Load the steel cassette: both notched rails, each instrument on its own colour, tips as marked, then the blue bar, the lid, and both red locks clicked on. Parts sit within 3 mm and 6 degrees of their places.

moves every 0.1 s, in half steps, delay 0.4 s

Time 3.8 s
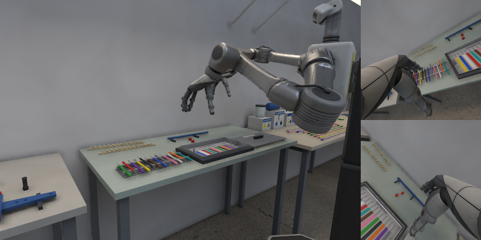C511 R560520589500600500423500564104t509490633i525612635m507613635r489613631e639456636 L518529469500600500577500436104t509510633i525388635m506387635r489387631e589516392

Re494486499 Le511482504
Re494490499 L503498500e508486504
Re496492498 Le507488505
R503496500e496492498 Le504488505
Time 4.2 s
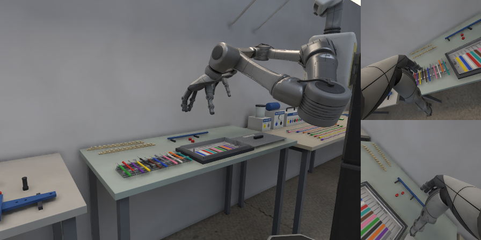C511 R560520589500600500423500564104t509490633i525612635m507613635r489613631e638452636 L518528469500600500577500436104t509510633i525388635m506387635r489387631e592512393

Re496492498 Le504488505
L504496499
Re496494498 Le502492503
hold
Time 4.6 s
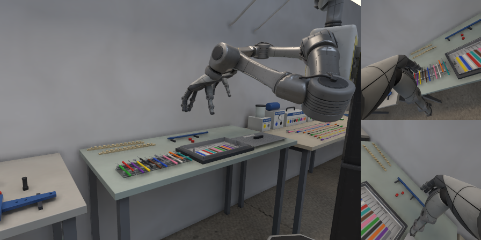C511 R560520589500600500423500564104t509490633i525612635m507613635r489613631e637449636 L518528469500600500577500436104t509510633i525388635m506387635r489387631e595508393

hold
hold
hold
hold
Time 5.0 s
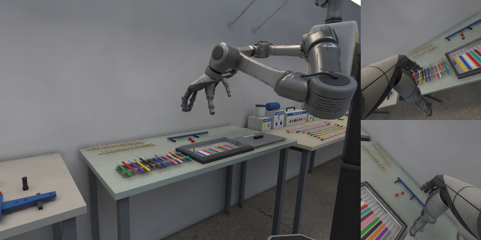C511 R560520589500600500423500564104t509490633i525612635m507613635r489613631e637448636 L518528469500600500577500436104t509510633i525388635m506387635r489387631e596507394

hold
B501502500
B503507500
B505513500
B507519500
B510525500
